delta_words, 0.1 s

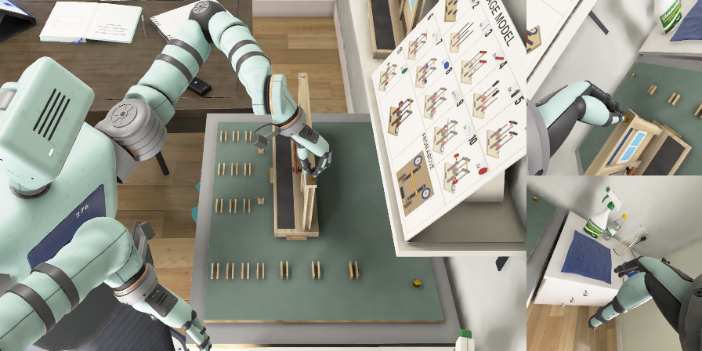R -130 824 389, 0 100 0, 85 0 -53, 81, tips 13 -10 103, 18 89 104, 3 90 105. L 103 878 770, 0 100 0, -97 0 26, 0, tips 13 -34 105, 18 -45 106, 3 -44 106. Base. Camera 1106, 0 76 65, 100 0 0

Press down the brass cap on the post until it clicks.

R right 0 L down 4t502483493i499511495m501506497 B500500500
